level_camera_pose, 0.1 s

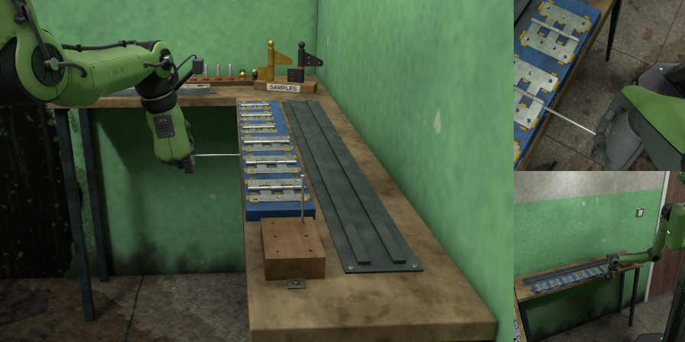R -129 370 996, 20 67 72, 8 72 -69, 0, tips 18 39 106, 19 52 108, 7 45 63, -10 43 55. Base. Camera 406, 0 37 93, 100 0 0
R468592499520567572508572431000t500500500i500500500m500500500r500500500 B500500500

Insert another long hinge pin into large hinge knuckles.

R469595499520566572508573432000t502512493i503489492
